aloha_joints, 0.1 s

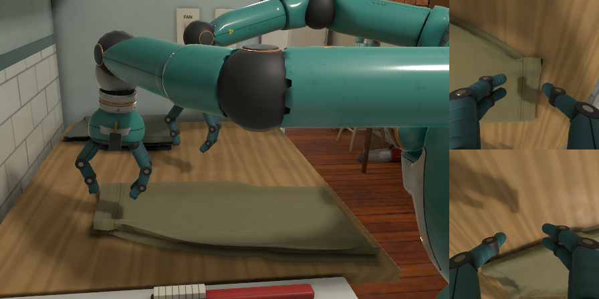R joints 112 36 -99 63 -68 70 45, 606 -70 85, 6 7 -100, -100 0 -6, 53, tips 0 -36 145, 12 34 147, -12 34 147. L joints 94 48 -68 63 -94 84 61, 638 207 84, 12 -4 -99, 89 44 9, 52, tips 0 35 146, 12 -34 147, -12 -34 147. Torso joints 458. Base. Camera 235 840 412, 29 -90 -33, -95 -31 2
[1.633, 0.835, -1.193, 1.103, -1.640, 1.466, 1.064, 0.42, 0.000, 0.035, 0.146, 0.012, -0.034, 0.147, -0.012, -0.034, 0.147, 1.960, 0.632, -1.735, 1.092, -1.179, 1.229, 0.786, 0.42, 0.000, -0.036, 0.145, 0.012, 0.034, 0.147, -0.012, 0.034, 0.147, 0.458, 0.000, 0.000, 0.000]

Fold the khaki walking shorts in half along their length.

[1.640, 0.812, -1.195, 1.100, -1.640, 1.466, 1.041, 0.42, 0.000, 0.036, 0.146, 0.012, -0.034, 0.147, -0.012, -0.034, 0.147, 1.960, 0.633, -1.735, 1.093, -1.179, 1.228, 0.787, 0.42, 0.000, -0.036, 0.145, 0.012, 0.034, 0.147, -0.012, 0.034, 0.147, 0.458, 0.008, -0.013, 0.039]
